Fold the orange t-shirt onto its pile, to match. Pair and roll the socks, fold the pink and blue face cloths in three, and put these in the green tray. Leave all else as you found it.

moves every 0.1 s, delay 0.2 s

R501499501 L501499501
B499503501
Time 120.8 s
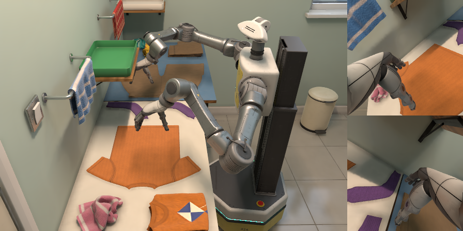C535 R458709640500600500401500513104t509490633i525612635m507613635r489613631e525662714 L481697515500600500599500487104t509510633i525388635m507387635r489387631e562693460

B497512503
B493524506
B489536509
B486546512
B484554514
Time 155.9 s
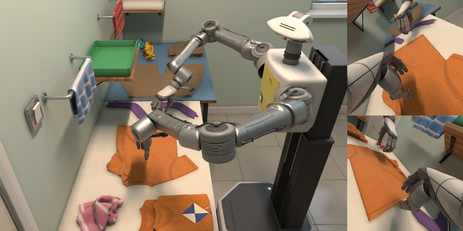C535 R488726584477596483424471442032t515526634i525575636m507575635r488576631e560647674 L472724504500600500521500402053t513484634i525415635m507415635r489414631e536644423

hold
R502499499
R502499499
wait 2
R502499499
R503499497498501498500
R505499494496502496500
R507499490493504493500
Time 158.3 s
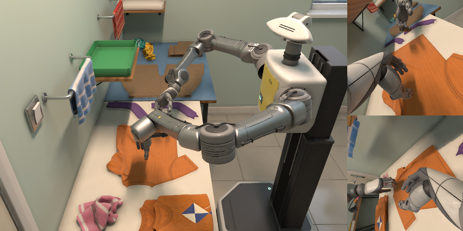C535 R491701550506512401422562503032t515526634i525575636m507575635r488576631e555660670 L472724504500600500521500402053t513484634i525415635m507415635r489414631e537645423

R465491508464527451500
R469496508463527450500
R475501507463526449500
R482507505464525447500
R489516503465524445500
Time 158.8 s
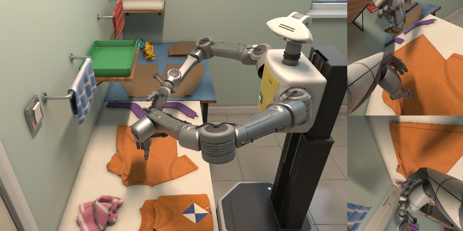C535 R471693553447469421491595469032t515526634i525575636m507575635r488576631e554670667 L472724504500600500521500402053t513484634i525415635m507415635r489414631e537645423

R496524501468523445500e497512494
R501530503471522446500
R504532509475523449500
R503530517479524452500e502505500
R504528524483524456500e504502503
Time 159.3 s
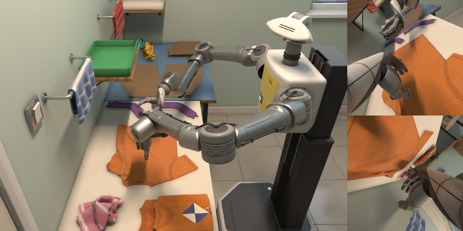C535 R463705557407511465537538415032t515526634i525575636m507575635r488576631e552676664 L472724504500600500521500402053t513484634i525415635m507415635r489414631e537645423

R507526528486524459500e505499505
R511523527488522462500e505496506
R515519523489520464500e505498505
R518515519491518467500e505497505
R520513514492515470500e504497504
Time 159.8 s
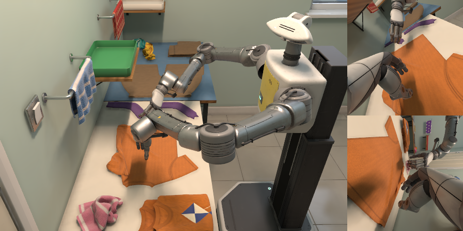C535 R467723570432572488505488401032t515526634i525575636m507575635r488576631e556676667 L472724504500600500521500402053t513484634i525415635m507415635r489414631e537645423

R521510511493513474500e503498503
R520507508494511477500e503499503
R518504505495508480500e501497502
R516502503496506484500e500497501
R513501502497505488500e501499501
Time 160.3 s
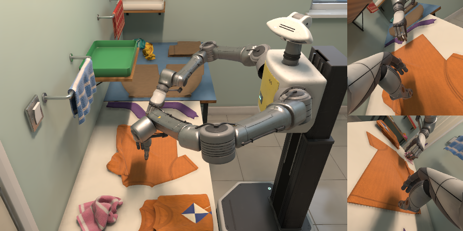C535 R479730578474596488469480407032t515526634i525575636m507575635r488576631e559676670 L472724504500600500521500402053t513484634i525415635m507415635r489414631e537645423

R510500501498503492500e500500500
R506499501499502495500e499501499
hold
hold
hold
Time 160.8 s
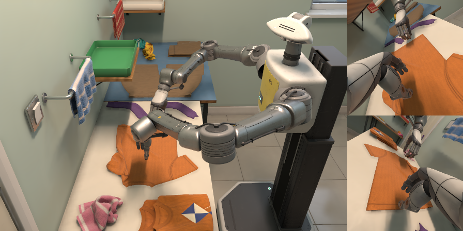C535 R485731579492598484458482411032t515526634i525575636m507575635r488576631e560675671 L472724504500600500521500402053t513484634i525415635m507415635r489414631e537645423

hold
B501500500
B508500500
B520500500
B532500500
B538500499
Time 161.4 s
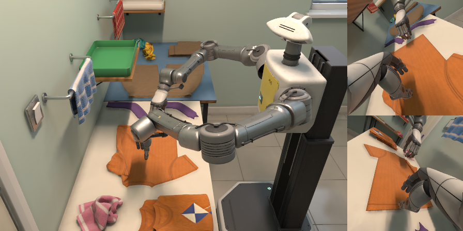C535 R485731579493598484458482411032t515526634i525575636m507575635r488576631e559675671 L472723504500600500521500402053t513484634i525415635m507415635r489414631e535645423

B538500499
B531500500
B519500500
hold
hold
